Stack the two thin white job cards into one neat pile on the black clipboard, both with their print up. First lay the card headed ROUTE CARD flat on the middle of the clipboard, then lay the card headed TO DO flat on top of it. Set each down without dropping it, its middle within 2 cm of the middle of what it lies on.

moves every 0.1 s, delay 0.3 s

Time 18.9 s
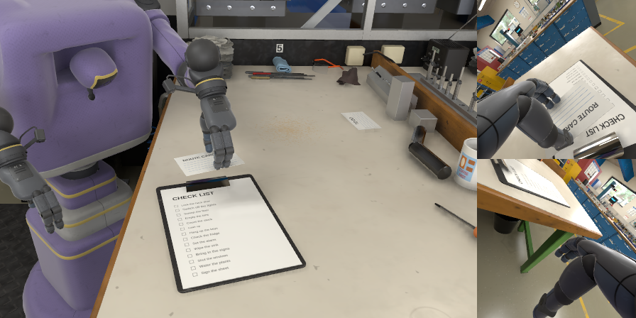C530 R398633420500600500572500430083t517489604i526592607m507592607e306584418 L484606435501600499459501591054t516494606i526424607m507424607e467595524

R498514500e503522496 L498513501e504523494
R498509500e503517497 L498508501e503517495
R499504500e503510499 Le500507497
hold
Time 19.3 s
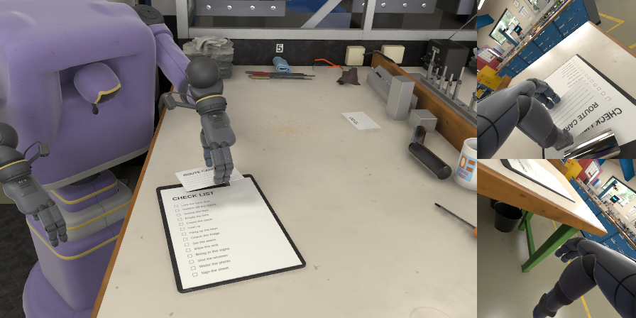C530 R398641420500600500572500430083t517489604i526592607m507592607e306593417 L484614435501600499459501591054t516494606i526424607m507424607e468606522

hold
L499503500500500500500
L499502500
hold
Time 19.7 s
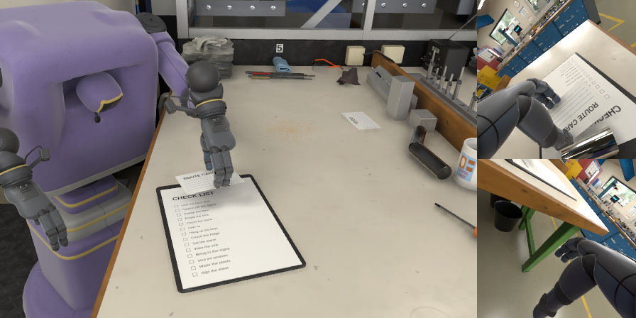C530 R397642420500600500572500430083t517489604i526592607m507592607e306595417 L484614435501600499459502591054t516494606i526424607m507424607e468608521

L500501495
L504503485499500499500e504486495
L507504476498501499500e506476492
L509505471498501499500e503469488
